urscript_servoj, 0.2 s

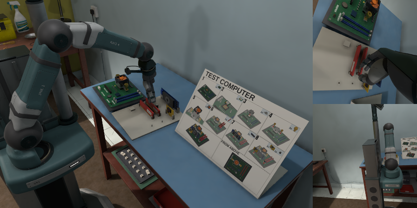R joints -91 25 94 49 -58, 72 523 92, 51 -15 -85, -68 53 -50, 21, tips 11 29 123, 24 64 126, 3 65 126. Torso joints 491. Base. Camera 802 -17 735, -64 50 -59, 61 79 0
servoj([-1.5872, 0.4385, 1.6440, 0.8545, -1.0045])
rq_move(200)
set_thumb([0.011, 0.029, 0.123])
set_index([0.024, 0.064, 0.126])
set_middle([0.003, 0.065, 0.126])
set_torso([0.491])
set_base([0.000, 0.000, 0.0000])

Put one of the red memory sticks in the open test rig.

servoj([-1.6170, 0.5138, 1.5407, 1.0344, -1.3352])
rq_move(203)
set_thumb([0.012, 0.029, 0.124])
set_index([0.023, 0.063, 0.126])
set_base([0.000, 0.000, -0.0001])
